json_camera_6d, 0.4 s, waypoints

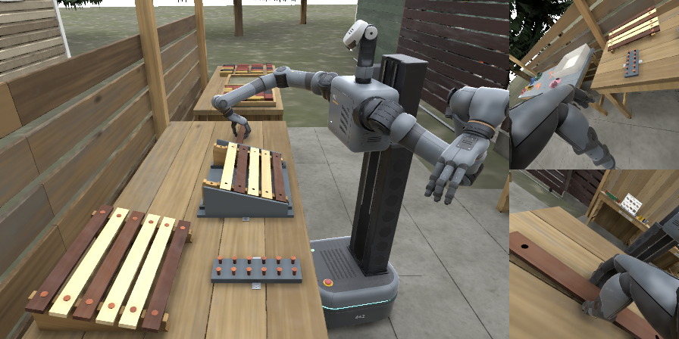R -76 -195 1863, 2 84 54, 100 0 -3, 33, tips 17 22 123, 26 71 124, 6 71 124, -15 71 121. L 478 41 849, 1 88 47, 77 -31 56, 96, tips 17 13 122, 29 -106 123, 6 -107 125, -18 -107 121. Base. Camera 702, -1 -88 -47
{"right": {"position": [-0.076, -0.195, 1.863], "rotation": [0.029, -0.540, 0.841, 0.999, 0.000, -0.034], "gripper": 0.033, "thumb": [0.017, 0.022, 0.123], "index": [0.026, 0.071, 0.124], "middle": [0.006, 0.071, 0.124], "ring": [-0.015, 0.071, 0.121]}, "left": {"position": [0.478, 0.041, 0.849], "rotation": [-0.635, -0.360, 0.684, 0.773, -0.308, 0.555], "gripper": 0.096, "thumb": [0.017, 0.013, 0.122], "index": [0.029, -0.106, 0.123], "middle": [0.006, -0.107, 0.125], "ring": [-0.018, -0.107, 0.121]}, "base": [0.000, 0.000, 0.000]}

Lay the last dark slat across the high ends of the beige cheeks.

{"right": {"position": [-0.077, -0.217, 1.848], "rotation": [0.040, -0.543, 0.839, 0.999, 0.010, -0.041], "gripper": 0.019, "thumb": [0.019, 0.043, 0.118], "index": [0.025, 0.060, 0.121], "middle": [0.006, 0.063, 0.122], "ring": [-0.015, 0.068, 0.120]}, "left": {"position": [0.478, 0.041, 0.849], "rotation": [-0.635, -0.359, 0.684, 0.772, -0.308, 0.555], "gripper": 0.096, "thumb": [0.017, 0.013, 0.122], "index": [0.029, -0.106, 0.123], "middle": [0.006, -0.107, 0.125], "ring": [-0.018, -0.107, 0.121]}, "base": [0.000, 0.000, 0.000]}
